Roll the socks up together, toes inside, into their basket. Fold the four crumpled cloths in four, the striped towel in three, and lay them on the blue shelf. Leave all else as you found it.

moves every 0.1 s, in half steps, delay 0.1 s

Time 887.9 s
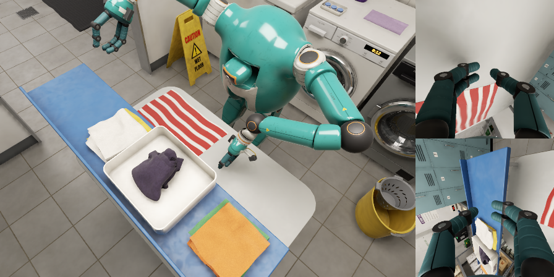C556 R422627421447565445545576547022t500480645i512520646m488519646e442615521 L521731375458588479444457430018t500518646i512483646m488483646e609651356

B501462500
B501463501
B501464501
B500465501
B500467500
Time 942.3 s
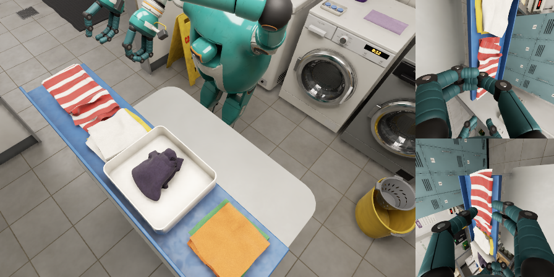C556 R415627432449567447546574549024t500479645i512520646m488520647e414610527 L445628403448567447454426451000t500475626i512484623m488484623e547595416

Lt500518513
Lt500530520i500499498m500499498
Lt500555527i500482518m500482518
Lt500578527i500455527m500455527
Lt500595520i500440523m500440523
Lt500571501i500455509m500455509
Lt500537492i500477498m500478498
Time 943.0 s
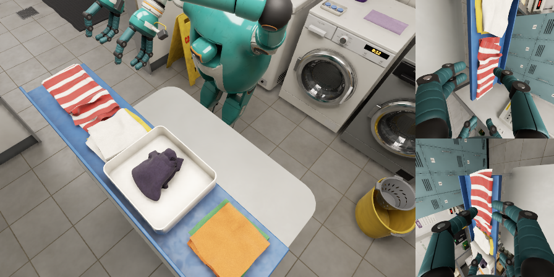C556 R415627432449567447546574549024t500479645i512520646m488520647e414610527 L445628403448567447454426451078t500541654i512446649m488446649e547595416

Lt500513495i500495498
Li500494497
Rt500504500i500496500m500495500 L500500500498500498500t500496499i500502498m500503499
Ri500495500 L500498498498504496500t500494500i500505499m500505500
R498498498t500504500m500494500 L498498496495508494500m500504499
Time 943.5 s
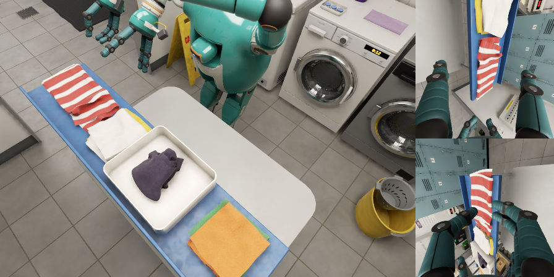C556 R415627432449567447546574549024t500479645i512520646m488520647e414610527 L445628403449567447454426451126t500577646i512424648m488425647e546595416

R498498496t500504500i500495500m500494500 L498498496495508494500t500497499m500502499
R498500496502500498500t500504500i500495500m500494500 L496498496495508494500t500497499i500502499m500503499
R498500496t500504500i500495500m500494500 L496498496493508493500t500497499i500503499m500504499
R498500496t500504500i500495500m500494500 L495498494493508493500t500496500i500504500m500505500
R498500496t500504500i500495500m500494499 L497498494495508492500t500496500i500504500m500505500
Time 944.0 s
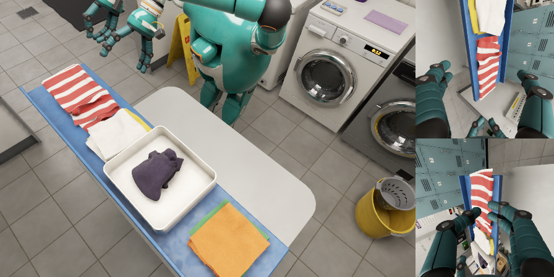C556 R414627432449568447547573549009t500486645i512512647m488511647e414610526 L444627402449567447446426459119t500568645i512433647m488433647e546596416

R498500496502500500500t500504500i500495500m500495499 L498498496495510492500i500504500m500505500
R497500494t500504500i500495500m500496500 L496498496493510493500t500497500i500504500m500505500
R497498494502500498500t500504500i500496500 L495498494493510493500t500497500i500504500m500505500
R498500496t500504500 L495498494493510493500t500497500i500504500m500505500
R498500496t500503499i500497499m500497499 L495498494493510493500t500497500i500504500m500505500
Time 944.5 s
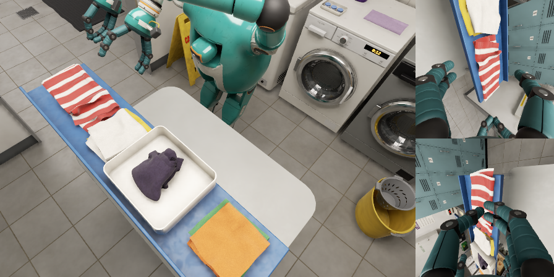C556 R414627430450569448548572550000t500491645i512506647m488505647e415610525 L443627401449568448438428468107t500563645i512438647m488440646e545596416

R497500494t500513494i500489495m500489495 L493498495493512491500t500497500i500504500m500505500
R495498494502500498500t500523487i500481490m500481490 L493498493493512491500t500497500i500504500m500505500e496498504
R495500494t500525484i500479488m500480488e504496498 L495498492491512491500t500497500i500504500m500506500
R495500494t500515491i500488493m500488493 L495498492491512491500t500497500i500504500m500506500
R497496492500500500500t500507496i500494497m500494497 L493496493491512491500t500496500i500504500m500506500
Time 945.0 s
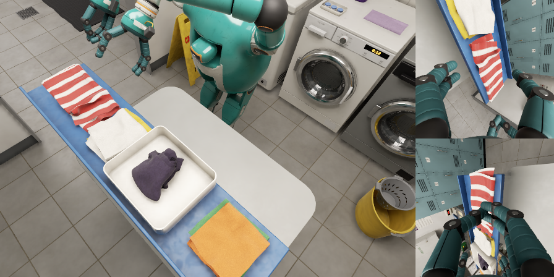C556 R413627429451571449549571551000t500498643i512501645m488501645e415610524 L441627399449569448429432480096t500558646i512444647m488447646e544596416

R493504491504500498500t500502499i500498499m500498499 L493504491493512489500t500496500i500504500m500506500
R493500491t500498501i500501501m500502501 L491498491491514489500t500496500i500504500m500506500
R495498492t500498500i500501500m500501500 L491498491491516489500t500496500i500504500m500505500
R495500492502500500500i500501500m500501500 L493498493491516489500t500496500i500504500m500505500
R495500492502500498500 L493498491491514489500t500496500i500505500m500505500
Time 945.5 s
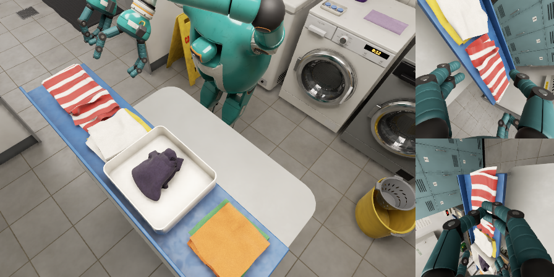C556 R411627427452572450550570552000t500495644i512503646m488503646e416610522 L439626397449569449421438495083t500553645i512450647m488456646e542597416

R495500490502500498500 L491500489491514487500t500496500i500505500m500505500
R493500489 L491502489489516487500t500496500i500505500m500505500
R493502489 L491500489489516487500t500496500i500505500m500505500
R493500491500500498500 L491498489489516487500t500496500i500505500m500505500
R493500491 L491500489491516487500t500496500i500505500m500505500
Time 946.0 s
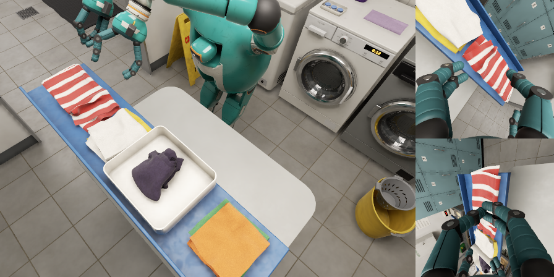C556 R410627424453573451550568553000t500495644i512503646m488503646e417610520 L437626394450570450415448513071t500547645i512456647m488463646e539598416

R493502489 L491502489491516487500t500495500i500505500m500505500
R493504489 L491502487489516487500t500495500i500505500m500505500
R493502489 L491502487489516489500t500495500i500505500m500505500
R493502489 L489502489489518487500t500495500i500505500m500505500
R493504487i500499500m500499500 L489504489489518487500t500495500i500505500m500505500
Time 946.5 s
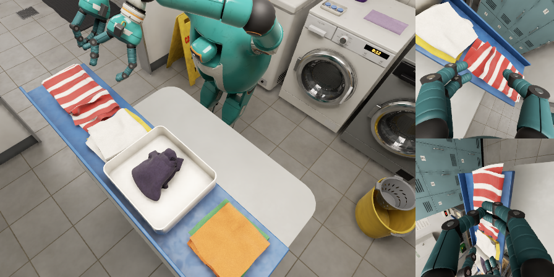C556 R408627422453573451551568553000t500495644i512503646m488503646e417611517 L434626391450571450413461531058t500541645i512463647m488469646e536599416

R493504487t500501500 L489504487491516487500t500495500i500505500m500505500
R493504487 L490504485491516487500t500495500i500505500m500505500
R493504487 L489504487489516487500t500495500i500505500m500505500
R493506487 L489506487489516489500t500495500i500505500m500505500
R491506487 L489506487491516489500t500495500i500506500m500505500
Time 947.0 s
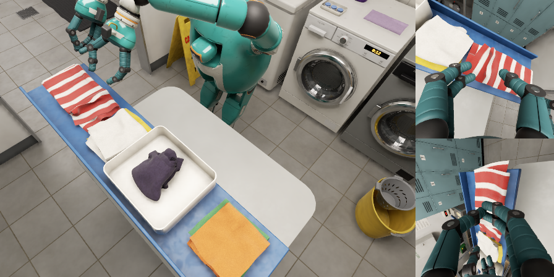C556 R406629418453573451551568553000t500495644i512503646m488503646e418612514 L431627387451572451416476548044t500534645i512470647m488476646e532601416

R493506487 L488506485491514489500t500495500i500506500m500505500
R492506485 L488504485491514489500t500495500i500506500m500505500
R492506485 L489504487491514489500t500495500i500506500m500505500
R493506487 L489506487491514489500t500495500i500506500m500505500
R493506487 L489506487491514489500t500495500i500506500m500505500
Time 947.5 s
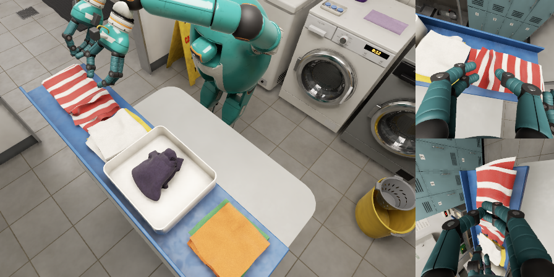C556 R403630414453573451551568553000t500495644i512503646m488503646e419614511 L428629384452573451421489561029t500526645i512478647m488483646e528604416

R491506487 L489506487491512491500t500495500i500506500m500505500
R493506487 L488506485493510493500t500495500i500506500m500505500
R493506487 L486506485495506494500t500495500i500506500m500505500
R493508487 L487506487t500495500i500506500m500505500
R493510487 L487508487t500495500i500506500m500505500
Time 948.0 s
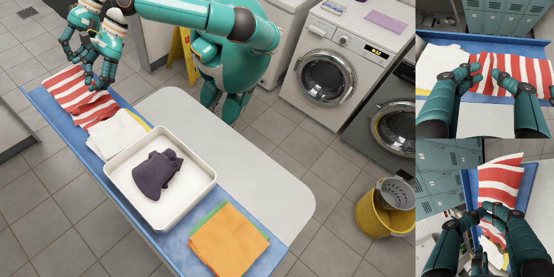C556 R401632411453573451551568553000t500495644i512503646m488503646e420615508 L425630380453573451427499569015t500520645i512486647m488490647e524606416

R493510487 L488508485t500495500i500506500m500504500
R494510487 L488508485t500495500i500506500m500503500
R493512487 L486510485t500495500
R493512487 L486510485t500495500
R493512487 L487510487t500495500
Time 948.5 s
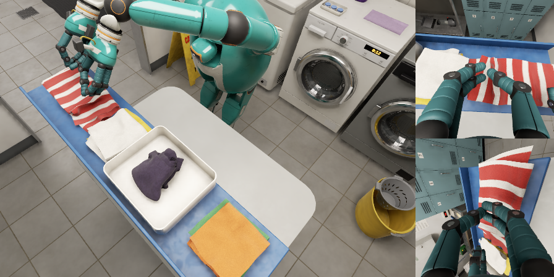C556 R399635407453573451551568553000t500495644i512503646m488503646e421617505 L421633376453573451428500569000t500512646i512494647m488496647e520609417

R494510487 L489508487t500495500
R494512487 L489510487t500496498i500504498m500503498
R493512487 L486510485t500488493i500511494m500511495
R493512487 L486510485t500480488i500517491m500517491
R493512489 L487510487t500483491i500514493m500514493
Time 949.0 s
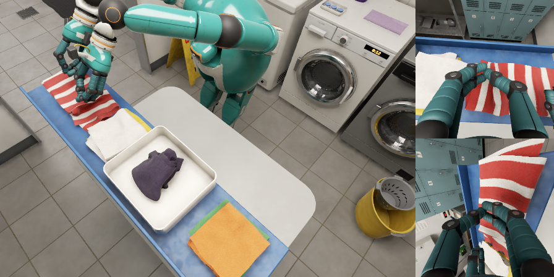C556 R397638403453573451551568553000t500495644i512503646m488503646e422619502 L418635372453573451428500569000t500506644i512497646m488497646e515612418

R495512489 L491510489t500491496i500507497m500507497
L493506493t500498499i500502499m500502499
Lt500502500i500499500m500499500
Li500499500m500499500
R500500500
